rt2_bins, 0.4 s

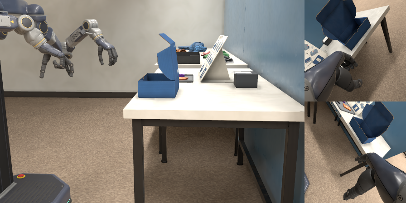R 338 -203 908, 0 0 -100, 87 50 0, 96, tips 15 -13 123, 24 106 124, 6 106 126, -10 40 66, -21 39 60. L 447 257 910, 0 0 -100, -91 42 0, 41, tips 15 -19 124, 21 -75 126, 4 -75 125, -13 -76 122, -27 -77 109. Base. Camera 875 -1567 1090, -9 97 -21, 100 9 -1

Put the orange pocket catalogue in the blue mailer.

0 128 128 128 128 128 128 0 128 128 128 128 128 128 128 128 128 128 128 128 128 128 128 128 128 128 128 128 128 145 128 128 128 128 128 128 128 128 128 128 128 128 128 128 128 168 192 137
